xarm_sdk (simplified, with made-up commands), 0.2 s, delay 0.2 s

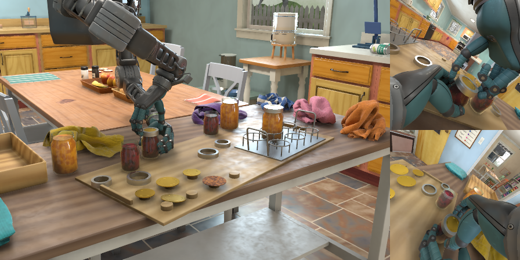R 274 -262 100, 0 -1 -100, -65 -76 1, 65, tips 15 7 124, 24 87 126, 7 86 126, -10 40 66. L 277 -262 50, -26 -89 -37, -96 28 -2, 52, tips 15 -12 124, 21 -79 125, 4 -79 126, -12 -77 121. Base. Camera 607 -1502 496, -14 94 -30, 99 15 1
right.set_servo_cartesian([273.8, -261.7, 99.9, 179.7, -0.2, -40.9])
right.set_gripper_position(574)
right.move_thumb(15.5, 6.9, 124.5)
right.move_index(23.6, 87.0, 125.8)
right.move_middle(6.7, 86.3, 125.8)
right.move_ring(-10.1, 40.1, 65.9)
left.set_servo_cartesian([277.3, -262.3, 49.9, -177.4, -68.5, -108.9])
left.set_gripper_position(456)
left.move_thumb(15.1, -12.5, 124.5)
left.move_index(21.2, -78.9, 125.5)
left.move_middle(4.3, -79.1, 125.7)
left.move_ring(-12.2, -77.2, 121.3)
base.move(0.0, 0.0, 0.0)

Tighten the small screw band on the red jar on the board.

right.set_servo_cartesian([275.8, -265.6, 100.9, 179.7, -0.2, -41.0])
right.set_gripper_position(328)
right.move_thumb(15.3, 20.2, 123.6)
right.move_index(23.7, 78.6, 124.9)
right.move_middle(6.6, 75.9, 124.2)
right.move_ring(-10.1, 40.1, 66.0)
left.set_servo_cartesian([277.6, -261.8, 49.8, -177.5, -68.6, -108.8])
left.set_gripper_position(324)
left.move_thumb(16.5, -46.1, 116.8)
left.move_index(20.8, -60.9, 122.4)
left.move_middle(4.6, -69.0, 123.6)
left.move_ring(-11.7, -72.5, 120.7)
